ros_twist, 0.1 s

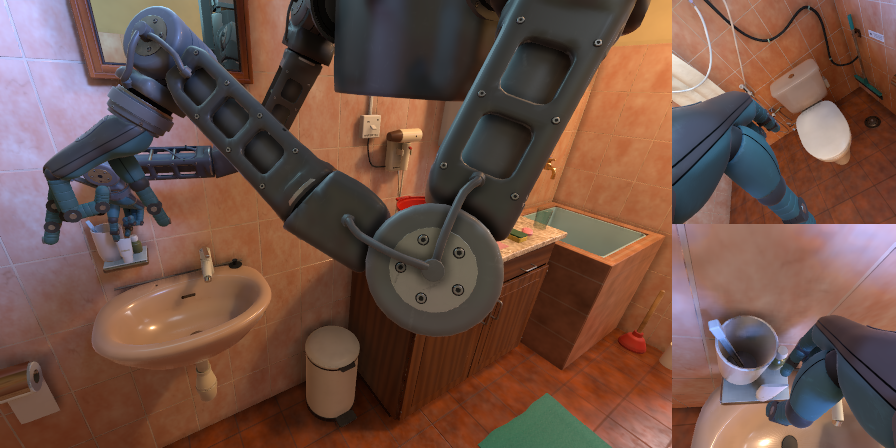R 510 -509 228, 23 12 -97, -44 -87 -21, 20, tips 15 22 124, 16 71 125, 6 43 75, -10 40 66. L 460 -11 451, 0 0 -100, -100 0 0, 72, tips 15 12 123, 15 -106 124, 6 -43 74, -10 -40 66. Base. Camera 395 433 624, -47 -78 -41, -86 51 4

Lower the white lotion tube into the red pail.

right_twist: {linear: {x: 0.006, y: -0.006, z: -0.074}, angular: {x: 0.00, y: 0.00, z: 0.00}}
right_gripper: {position: 0.020}
right_thumb: {thumb_x: 0.000, thumb_y: 0.000, thumb_z: 0.000}
right_index: {index_x: 0.000, index_y: 0.000, index_z: 0.000}
right_middle: {middle_x: 0.000, middle_y: 0.000, middle_z: 0.000}
right_ring: {ring_x: 0.000, ring_y: 0.000, ring_z: 0.000}
left_twist: {linear: {x: 0.000, y: 0.000, z: 0.000}, angular: {x: 0.00, y: 0.00, z: 0.00}}
left_gripper: {position: 0.072}
left_thumb: {thumb_x: 0.000, thumb_y: 0.000, thumb_z: 0.000}
left_index: {index_x: 0.000, index_y: 0.000, index_z: 0.000}
left_middle: {middle_x: 0.000, middle_y: 0.000, middle_z: 0.000}
left_ring: {ring_x: 0.000, ring_y: 0.000, ring_z: 0.000}
cmd_vel: {linear: {x: 0.000, y: 0.000}, angular: {z: 0.00}}
